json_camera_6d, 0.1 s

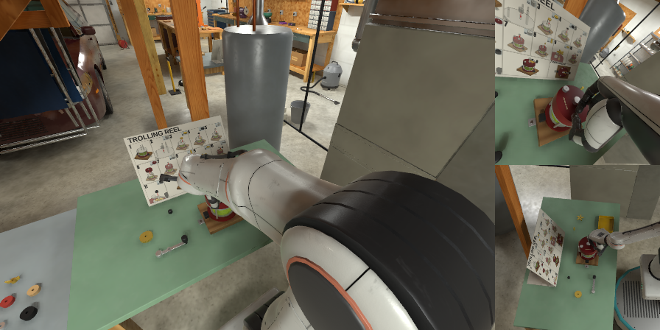R -99 124 768, 1 75 66, 24 -64 73, 2, tips 24 49 155, 26 82 157, 9 63 91, -14 60 81, -31 58 74. Base. Camera 722, 0 -77 -63
{"arm": {"position": [-0.099, 0.124, 0.768], "rotation": [-0.969, -0.153, 0.192, 0.245, -0.644, 0.725], "gripper": 0.002, "thumb": [0.024, 0.049, 0.155], "index": [0.026, 0.082, 0.157], "middle": [0.009, 0.063, 0.091], "ring": [-0.014, 0.060, 0.081], "little": [-0.031, 0.058, 0.074]}, "base": [0.000, 0.000, 0.000]}

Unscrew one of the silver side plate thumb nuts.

{"arm": {"position": [-0.099, 0.124, 0.767], "rotation": [-0.827, -0.354, 0.437, 0.561, -0.554, 0.615], "gripper": 0.007, "thumb": [0.024, 0.045, 0.155], "index": [0.025, 0.087, 0.157], "middle": [0.009, 0.062, 0.093], "ring": [-0.014, 0.059, 0.082], "little": [-0.031, 0.058, 0.075]}, "base": [0.000, 0.000, 0.000]}
